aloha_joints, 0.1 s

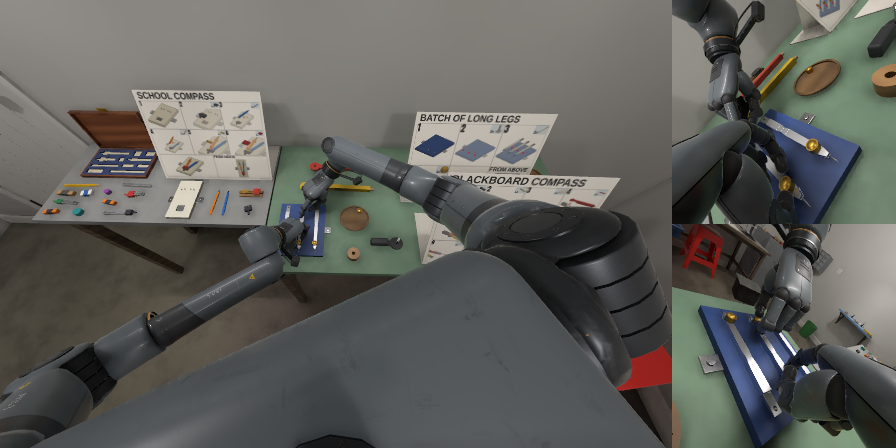R joints 33 34 -39 70 93 -71 -83, 542 -135 21, -2 14 -99, -14 98 14, 0, tips 35 77 94, 30 110 120, 6 40 65, -13 38 59. L joints 29 36 -76 106 13 -47 41, 433 -32 23, 0 1 -100, -68 73 1, 9, tips 17 -29 108, 26 -64 109, 6 -44 75, -13 -40 66. Torso joints 740. Base. Head -24 61. Camera 109 -26 696, 44 -19 -88, -40 -92 0
[0.501, 0.634, -1.320, 1.843, 0.222, -0.820, 0.713, 0.09, 0.017, -0.029, 0.108, 0.026, -0.064, 0.109, 0.006, -0.044, 0.075, -0.013, -0.040, 0.066, 0.577, 0.590, -0.672, 1.225, 1.617, -1.239, -1.451, 0.00, 0.035, 0.077, 0.094, 0.030, 0.110, 0.120, 0.006, 0.040, 0.065, -0.013, 0.038, 0.059, 0.740, 0.000, 0.000, 0.000, -0.413, 1.073]

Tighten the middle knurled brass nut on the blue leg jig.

[0.502, 0.634, -1.320, 1.842, 0.223, -0.819, 0.712, 0.05, 0.017, -0.032, 0.108, 0.026, -0.060, 0.109, 0.006, -0.044, 0.075, -0.013, -0.040, 0.066, 0.578, 0.589, -0.677, 1.223, 1.610, -1.235, -1.448, 0.00, 0.035, 0.077, 0.094, 0.031, 0.108, 0.121, 0.006, 0.040, 0.065, -0.013, 0.038, 0.059, 0.740, 0.000, 0.000, 0.000, -0.412, 1.073]
